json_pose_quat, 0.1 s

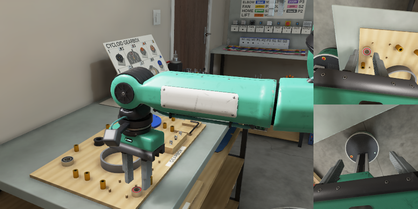R 346 -137 377, 0 1 -100, 0 -100 -1, 110. L 329 752 48, -1 0 -100, 99 10 -1, 35. Base. Camera -23 1126 403, 59 -74 -33, -78 -62 0
{"right": {"position": [0.346, -0.137, 0.377], "rotation": [0.005, -1.000, 0.000, 0.001], "gripper": 0.110}, "left": {"position": [0.329, 0.752, 0.048], "rotation": [0.002, -0.670, -0.742, 0.003], "gripper": 0.035}, "base": [0.000, 0.000, 0.000]}

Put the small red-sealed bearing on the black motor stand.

{"left": {"position": [0.330, 0.752, 0.031]}}
